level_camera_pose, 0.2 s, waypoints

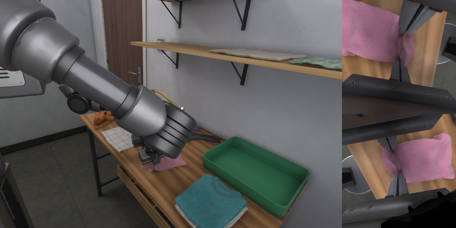R -56 557 657, -4 93 35, 88 -14 45, 3. L -97 561 731, 7 100 -1, -91 6 -42, 2. Base. Camera 585, 2 41 91, 100 -5 0
R486639414496593535588486545003 L476640433507600499409506458002 B500500500

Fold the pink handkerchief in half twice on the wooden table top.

R486638414497594535587486546001 L475638433512599501411511455003
